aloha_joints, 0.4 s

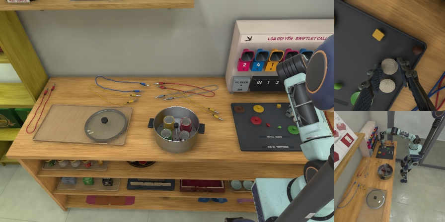R joints -11 67 -48 79 54 58 -90, 594 -178 28, 1 -1 -100, 66 -75 1, 38. Torso joints 402. Base. Camera -319 443 1006, 68 4 -73, 3 -100 -3
[-0.188, 1.171, -0.845, 1.381, 0.945, 1.006, -1.576, 0.28, 0.402, 0.000, 0.000, 0.000]

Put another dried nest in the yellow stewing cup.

[-0.313, 1.081, -0.884, 1.484, 0.920, 1.017, -1.526, 0.27, 0.402, 0.000, 0.000, 0.000]
